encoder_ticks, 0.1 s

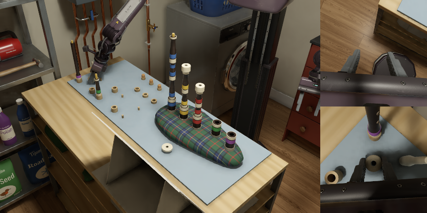R joints 56 49 -114 35 -24 -3 150, 506 -639 34, 28 -39 -88, -82 -58 0, 32. L joints 63 98 -126 131 -8 -38 100, 260 351 141, 34 6 -94, 18 -98 0, 56. Torso joints 929. Base. Camera 1388 502 903, -63 -49 -60, -61 79 0
2683,2600,750,2450,1777,2017,3755,32,2761,3160,615,3533,1953,1617,3182,56,929,0,0,2048

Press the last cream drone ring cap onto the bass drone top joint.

2732,2663,752,2571,1754,1962,3740,0,2760,3161,615,3533,1955,1617,3181,56,929,0,0,2048
